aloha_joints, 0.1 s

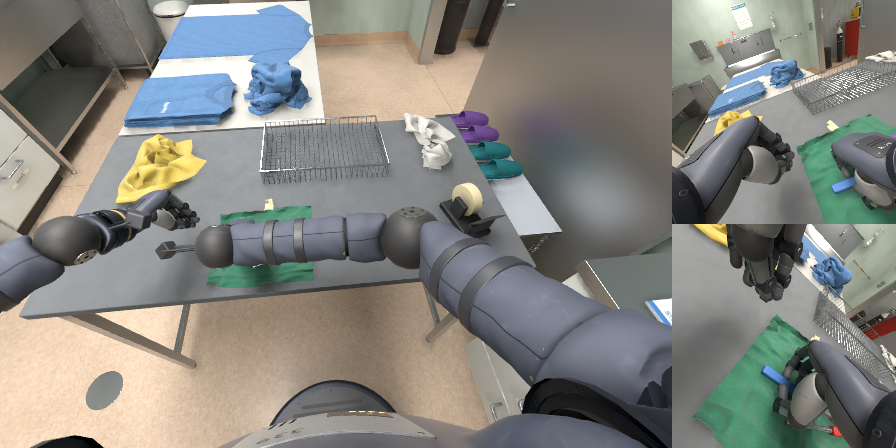R joints 59 -10 -92 74 23 -84 90, 487 175 843, 0 0 -100, 100 0 0, 3, tips 17 33 107, 18 58 108, 7 45 63, -10 43 55, -22 42 50. L joints 26 72 -46 117 42 -32 60, 520 271 938, 19 -37 -91, -98 0 -20, 0, tips 14 -43 123, 22 -52 126, 4 -50 125, -13 -51 122, -27 -53 109. Torso joints 737. Base. Head -6 54. Camera 123 -7 1438, 58 -6 -81, -10 -99 0
[0.457, 1.264, -0.795, 2.037, 0.734, -0.567, 1.039, 0.00, 0.014, -0.043, 0.123, 0.022, -0.052, 0.126, 0.004, -0.050, 0.125, -0.013, -0.051, 0.122, -0.027, -0.053, 0.109, 1.035, -0.179, -1.608, 1.297, 0.400, -1.470, 1.568, 0.04, 0.017, 0.033, 0.107, 0.018, 0.058, 0.108, 0.007, 0.045, 0.063, -0.010, 0.043, 0.055, -0.022, 0.042, 0.050, 0.737, 0.000, 0.000, 0.000, -0.102, 0.948]

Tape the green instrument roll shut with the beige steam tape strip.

[0.457, 1.264, -0.795, 2.037, 0.734, -0.567, 1.039, 0.00, 0.015, -0.045, 0.123, 0.021, -0.048, 0.125, 0.004, -0.049, 0.125, -0.013, -0.051, 0.122, -0.027, -0.053, 0.109, 1.035, -0.179, -1.607, 1.298, 0.400, -1.471, 1.568, 0.08, 0.017, 0.030, 0.107, 0.017, 0.061, 0.108, 0.007, 0.045, 0.063, -0.010, 0.043, 0.056, -0.021, 0.041, 0.051, 0.737, 0.000, 0.000, 0.000, -0.105, 0.947]
